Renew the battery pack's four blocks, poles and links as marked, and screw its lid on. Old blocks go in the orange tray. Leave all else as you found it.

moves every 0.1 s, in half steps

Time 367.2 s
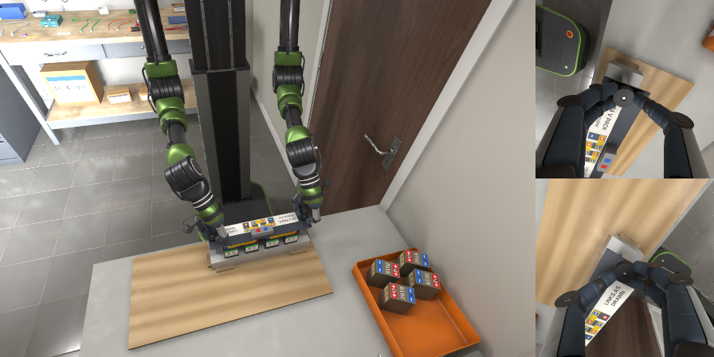C547 R464683363500600500419500559019t500480645i512519646m488513644e421616454 L537683383500600500550500414020t500519645i512482646m488482646e520616484

L503498503500542500500
Ri500492498m500496499 L503498503500534500500
L503498503500522500500t500492498i500505499m500507498
R498498501500502500500 Lt500488496i500507498m500511496
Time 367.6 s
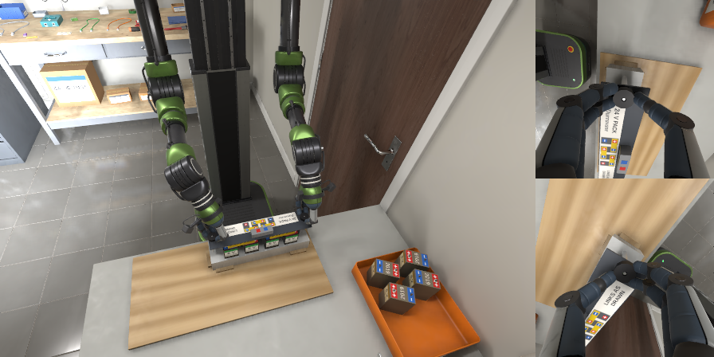C547 R464683363500600500419500559019t500480645i512519646m488512644e421616454 L537683383500600500531500405021t500520645i512483646m488481646e521616485

hold
Rt500508498 Lt500492497i500503499m500509497
Rt500507498i500493498m500497498
Rt500505499i500495499m500498499 Lt500494498i500502499m500507498
Rt500502500i500498500m500499500 L499496502t500498500i500501500m500502500
R498496501t500499500i500501500m500501500 Lt500501500i500499500m500499500
Rt500498500i500502500m500502500 L499494502t500502500i500498500m500498500
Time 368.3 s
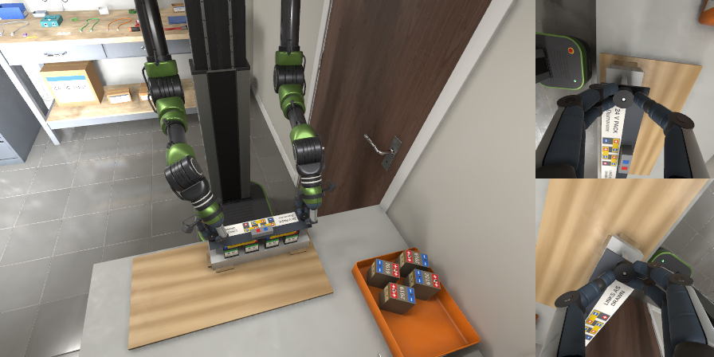C547 R464683363500600500420500559021t500479645i512520647m488513645e421616454 L537683383500600500530500405022t500520645i512483646m488480647e521616485

R498496501t500497499i500503499m500504500 L499494502t500503500i500497500m500497500
R498494501t500497499i500504499m500505500 L499494502t500504500i500496500m500496500
R499490502t500487500i500512500m500518501 L499492504t500512500i500487500m500488500
R499478502t500484500i500516500m500525501 L499478504t500515501i500483501m500485500
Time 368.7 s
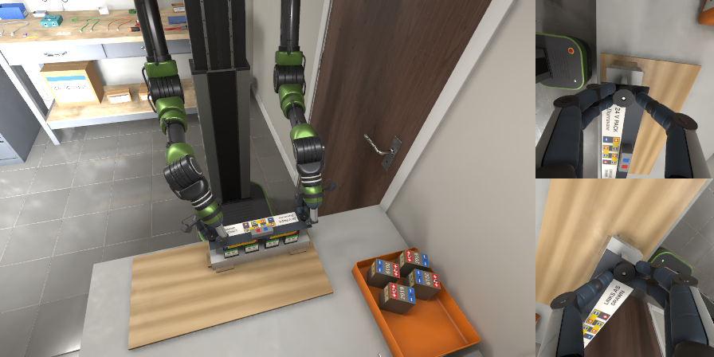C547 R464682363500600500420500560032t500473645i512525646m488520645e421616454 L537682383500600500530500404032t500526645i512478646m488475647e521616485

R499460502t500488501m500519502 L499460502t500513501i500485501m500487500
R498436501500502500500i500508500m500510501 L501438504500498500500t500508500
R495418505500506500500 L504418507500496500500
R481402507500508500500t500499500 L512402516500492500500i500498500
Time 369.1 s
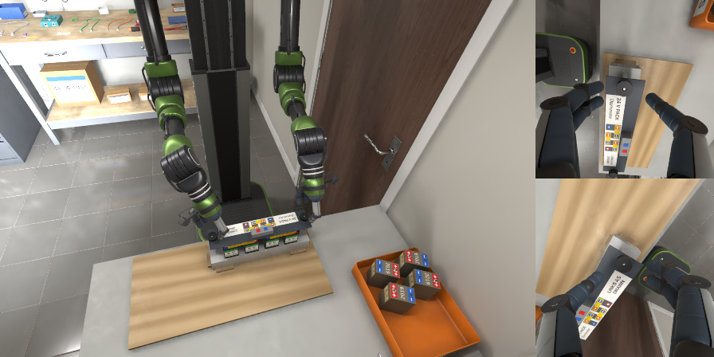C547 R463673363500600500421500561059t500461645i512537646m488538647e421616455 L537673383500600500531500405058t500539645i512463647m488463647e521617486

R468396510500510500500 L520396526500490500500
R453412514500510500500 L530412540500490500500
R443436517500510500500 L537434546500492500500
R446462516 L535462545502494501500
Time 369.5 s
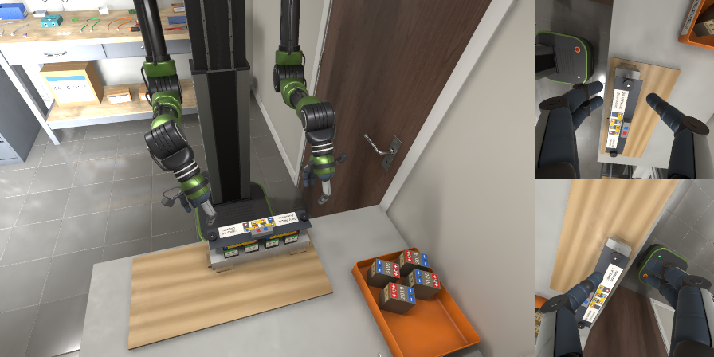C547 R456657365501600500425501566060t500461645i512538646m488538647e418617458 L542657389500600500536500407060t500539645i512462647m488462647e521618490

R455480512 L529480537
R473492507502502501500 L519494522
hold
L501500502
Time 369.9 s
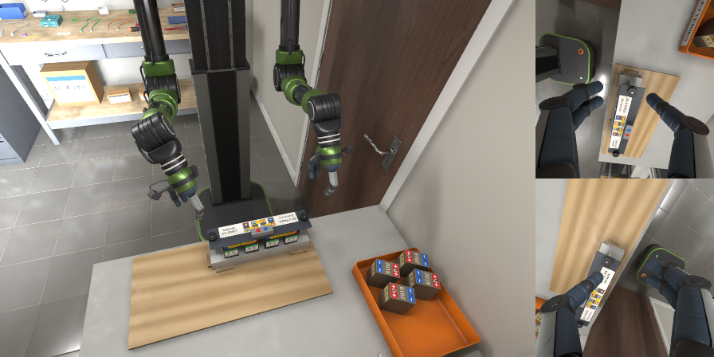C547 R450654366501600500426500567060t500461645i512538646m488538647e417618460 L546654394500600500537501407060t500539645i512462647m488462647e522618492

hold
hold
hold
hold
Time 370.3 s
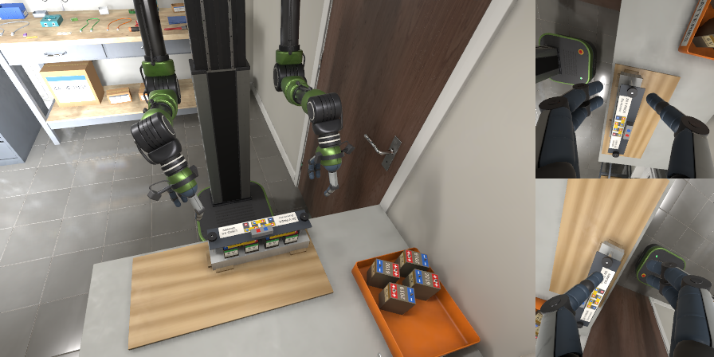C547 R450654366500600500426500567060t500461645i512538646m488538647e417618460 L546654394500600501537501407060t500539645i512462647m488462647e522618492

hold
hold
hold
hold
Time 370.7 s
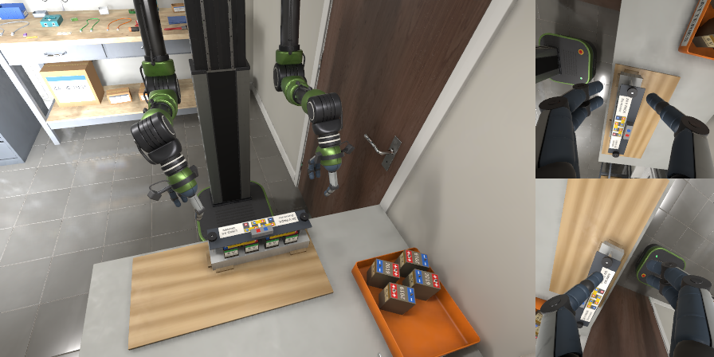C547 R450654366500600500426500567060t500461645i512538646m488538647e417618460 L546654394500600501537501407060t500539645i512462647m488462647e522618492

hold
hold
hold
hold
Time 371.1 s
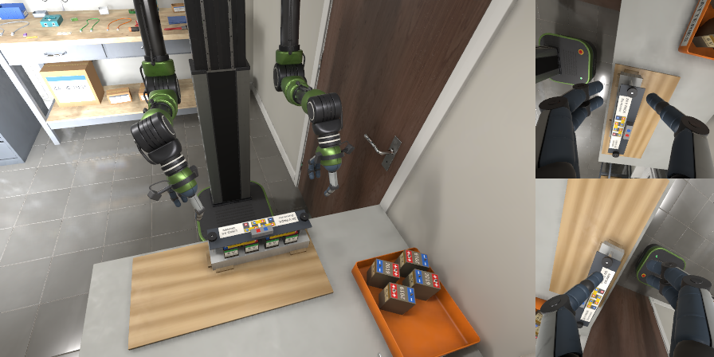C547 R450654366500600500426500567060t500461645i512538646m488538647e417618460 L546654394500600501537501407060t500539645i512462647m488462647e522618492

done
